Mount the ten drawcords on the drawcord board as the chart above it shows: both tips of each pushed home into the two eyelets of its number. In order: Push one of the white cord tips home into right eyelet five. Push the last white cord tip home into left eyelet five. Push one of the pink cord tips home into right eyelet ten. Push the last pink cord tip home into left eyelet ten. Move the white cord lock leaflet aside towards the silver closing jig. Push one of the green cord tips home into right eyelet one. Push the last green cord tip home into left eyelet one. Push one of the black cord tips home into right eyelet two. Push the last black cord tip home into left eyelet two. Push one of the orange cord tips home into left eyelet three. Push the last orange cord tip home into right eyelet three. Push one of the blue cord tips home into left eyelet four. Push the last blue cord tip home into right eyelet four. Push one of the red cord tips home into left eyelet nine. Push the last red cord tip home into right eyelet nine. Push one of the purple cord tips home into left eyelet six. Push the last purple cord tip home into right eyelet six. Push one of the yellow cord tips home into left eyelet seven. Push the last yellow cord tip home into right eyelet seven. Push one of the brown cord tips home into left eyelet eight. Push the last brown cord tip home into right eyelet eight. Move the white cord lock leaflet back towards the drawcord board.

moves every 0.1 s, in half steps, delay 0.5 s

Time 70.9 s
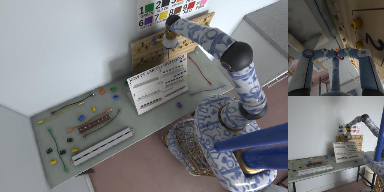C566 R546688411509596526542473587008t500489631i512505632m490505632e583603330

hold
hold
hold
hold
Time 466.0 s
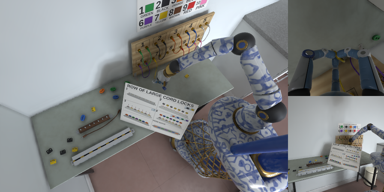C566 R533741381471594515412467534007t500490631i511505632m488505632e613628367

R511486537545416463500
R512484539545418459500
R512484539544418455500
R512484539541420451500e490494489
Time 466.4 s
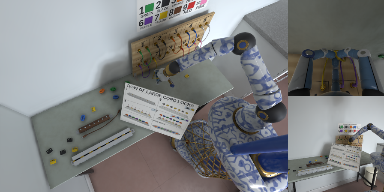C566 R534738387474593527408484465008t500489631i511506632m488505632e612626366

R512484539541422449500e490496489
R512484541541424446500e488496488
R512484539538426444500
R511482537538434442500
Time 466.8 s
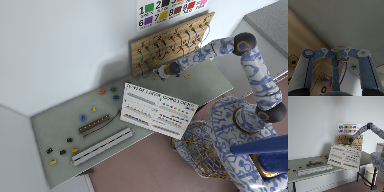C566 R537735395478588542447525419008t500489631i511506632m489505632e610624363

R511480535539444446500
R508474529536460454500t500504498i491496495m509497495
R506470525532476467500
R501472520525490480500
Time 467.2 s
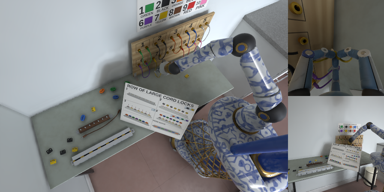C566 R539732404483581556512558419008t500489631i511506632m489505632e608623361

R498480516517498491500t500504498i491495494m510496494
R496488513508502497500
R497494510i490495494
R497498505
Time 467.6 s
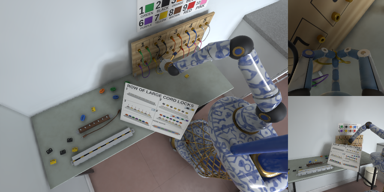C566 R541727411488570570555564446007t500490631i511506632m489505633e603622356

Rm510496493
hold
hold
hold
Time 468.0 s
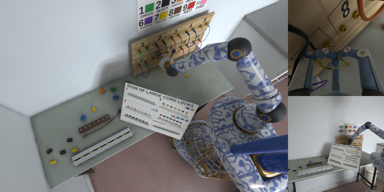C566 R541723414491565575558565451006t500491630i511505633m489505633e601623355

hold
R501500504495500497500
R497498508491500495500
R496498511491502495500
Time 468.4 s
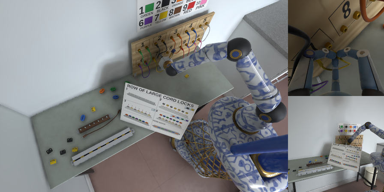C566 R541723414491565575557565451006t500491630i511505633m489504633e601623355

R496498511
R494498511
R494498513
R494500511
R496500511
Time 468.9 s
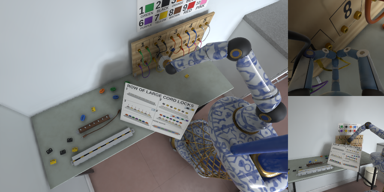C566 R540723416493569572559562448006t500491630i511505633m489504633e602624356

hold
R499498506
Rt500502500i490495493m511495493
hold
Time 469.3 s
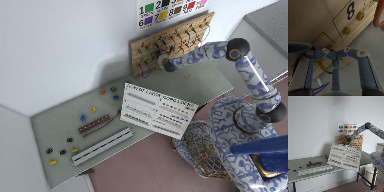C566 R539723417493569572559561447005t500492629i510505633m489505633e601625357

hold
R500500502t500499500i493496494m508497494
R502500500t500493502i500500497m501501497
Rt500489503i505503499m496504499
Rt500489504i506505500m495505500
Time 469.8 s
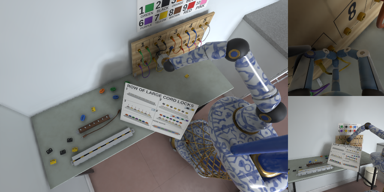C566 R539723418493569572559561447005t500493629i510506634m489505634e601625357

R502500500505496503500t500493502i506505501m494505501
R502500498511494506500i503503500m497502500
R504502497520490511500i501501500
R504506497526486514500
R503508495529484516500e496510503
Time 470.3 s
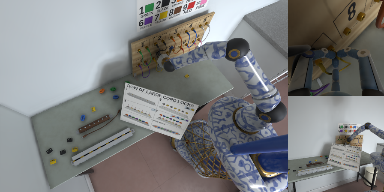C566 R539724418493569572559561447013t500485632i513506632m487507632e601625357

R503506495529484518500
R501504496524488515500
R501504496518490510500
R502502498511496504500
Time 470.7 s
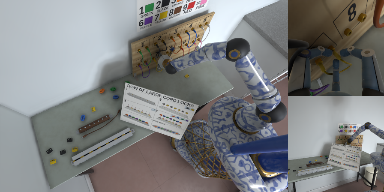C566 R539724418485560578558569457023t500481633i517510633m483510632e600624355

hold
hold
Rt500503500i498498500m502499500
Rt500506500i496497500m504498500
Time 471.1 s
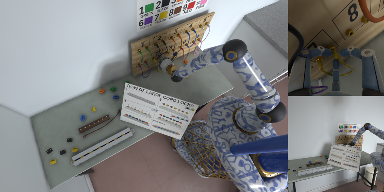C566 R539725417472543586553581476023t500480633i517510633m483510632e599628356

R500500500i496497500
Rt500505500i495497500m504498500
Rt500504500i495497500m504497500
Rt500499499i500500499m504497500
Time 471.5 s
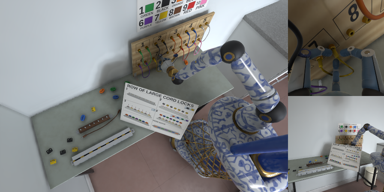C566 R539725417470540587552583480023t500481633i517510633m483510632e599629356

Rm504497500
Rt500503498i495497497m503498498
Rt500509496i488493493m509495493
Rt500514492i482490487m514492487
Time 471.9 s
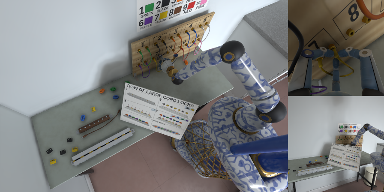C566 R539725417470540587552583480013t500486633i513507633m487508632e599629356

Rt500512492m513493488
Rt500512492m514493489
Rt500514490i482490485m515493487
R502504502500500500500t500515490i481489484m517492486
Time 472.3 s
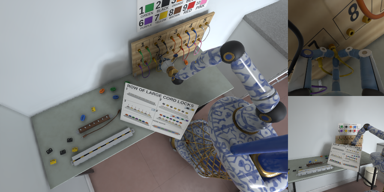C566 R539725417470540587552583480010t500487632i512507633m490505633e599629356

hold
hold
hold
R503504504
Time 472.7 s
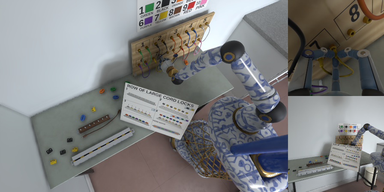C566 R539724417470540587552583480007t500488632i511506632m490504631e599629356

R501504506
R498504512
R496504517
R495504521498500498500
R495504523
R493504523
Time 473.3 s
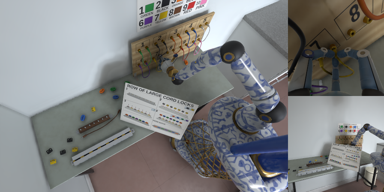C566 R539724417469539587552583481007t500488632i510506632m490504631e599629356

R495506519498502500500
hold
hold
R496506517
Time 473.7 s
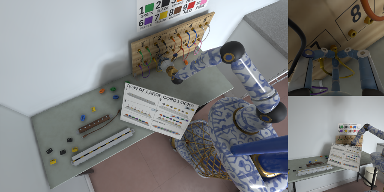C566 R538724418469540587552583481007t500489631i510507632m490504631e599629357

R498506514t500507495i488492490m511495491
R500506512t500495500i501499498m498502499
R501506508t500486503i511505501m489508502
R503504504t500485504i513506502m487509503
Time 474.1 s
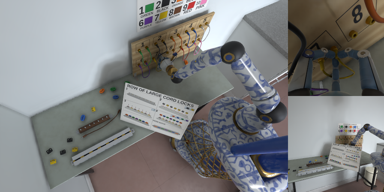C566 R538724419470540586552583480007t500489631i510507632m490504631e599629357

R503500495t500488502i513507502m487509503
R506498487t500495500i506503501m494504501
R508500483t500500499i501501500m498501500
R513500476m501499500
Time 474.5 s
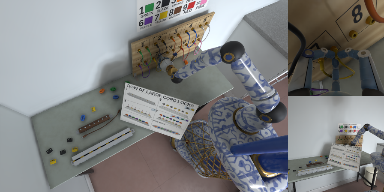C566 R538724419470540586552583480009t500487630i511507630m489505630e599629357

R517498467
R519488461
R516476459
R512460460
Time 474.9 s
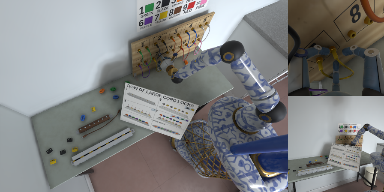C566 R539725418470540587552583479038t500473633i523513633m477514633e599629356

R510448460
R506454469
R503468481
R501484492
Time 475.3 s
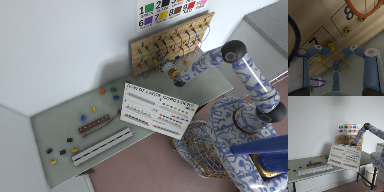C566 R543723411470540586552583479036t500474633i522513632m478513633e599624353

hold
hold
hold
R506502489e503500504
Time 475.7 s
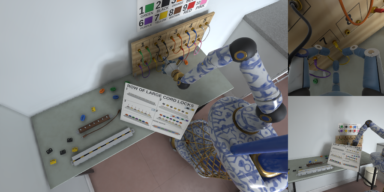C566 R544714403470540586552583480035t500474633i522513632m478513633e602616348

R513502478
R521504465
R524506456
R522506460
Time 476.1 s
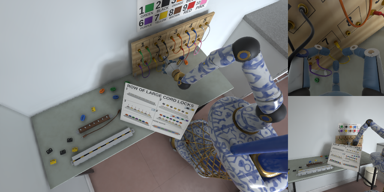C566 R544713403470540586552583479035t500474633i522513632m478513633e602615348

R516502471
R508500485
R503500495
hold
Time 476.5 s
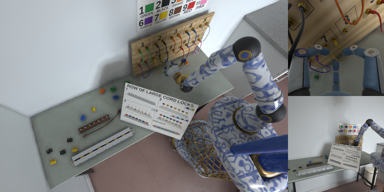C566 R548713396470540586552583479035t500474633i522513632m478513633e602614347

hold
R500488500495504507500t500497500i502501500m498501500
R500474500486510518500t500492501i507504502m493504502
R502450500477518534500t500491503i507504503m492505503
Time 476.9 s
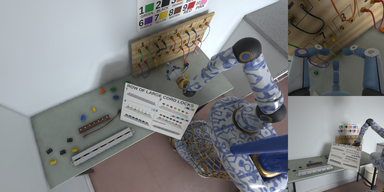C566 R551714392470540586552583480035t500474633i522513632m478513633e602614346

R502428502467528549500t500494503
R502408502456540561500
R502398502453546566500
R500402500456546561500
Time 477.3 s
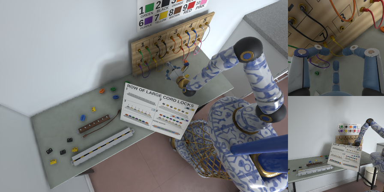C566 R551711392471542586547585474040t500472633i524514633m476514633e604611345

R500414502461542550500
R498438502471530537500
R500462502483520523500
R500482500491510509500
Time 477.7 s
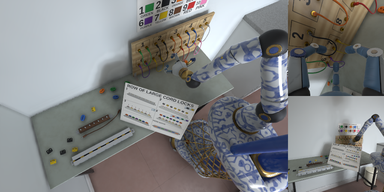C566 R551694392473554579499582443053t500466636i529517635m470518636e620597340

hold
hold
hold
hold
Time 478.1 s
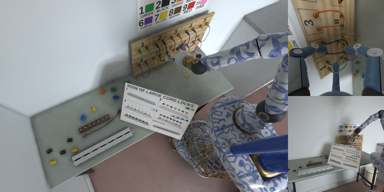C566 R551681392474563573463563432053t500466636i529517635m470518636e629590333

hold
R502502502
hold
hold
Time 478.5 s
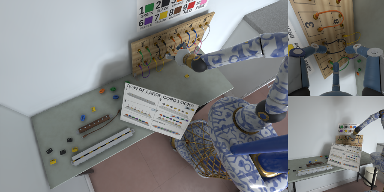C566 R551680392475564572462562432053t500466636i529517635m470518636e630589333

hold
hold
B497503500
B494506500
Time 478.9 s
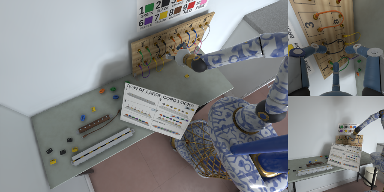C566 R551680392475564572462562432053t500466636i529517635m470518636e630589333

B490510500
B487513500
B484517499
B481519499
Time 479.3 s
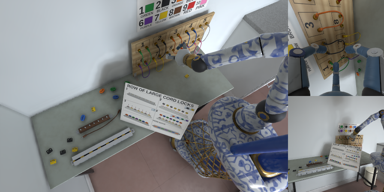C566 R551680392475564572462562432053t500466636i529517635m470518636e629589332

B478522499
B476525499
B474527499
B472529499
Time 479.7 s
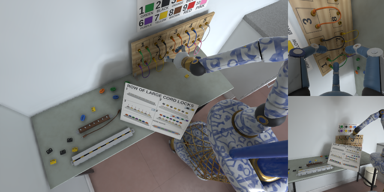C566 R547680385475564572462562432053t500466636i529517635m470518636e626589326

B470530499
B469532499
B468533499
B467533499
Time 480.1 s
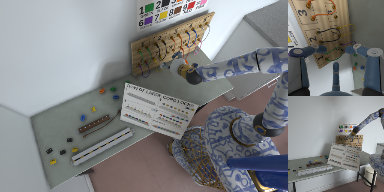C566 R541680373475564572461562432053t500466636i529517635m470518636e619589313

B467533499
B467533499
B468533499
B469532499
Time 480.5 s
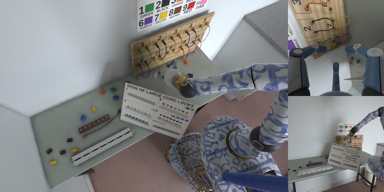C566 R533680357475564573461562432053t500466636i529517635m470518636e611589297

B470531499
B471529499
B473527499
B476525500
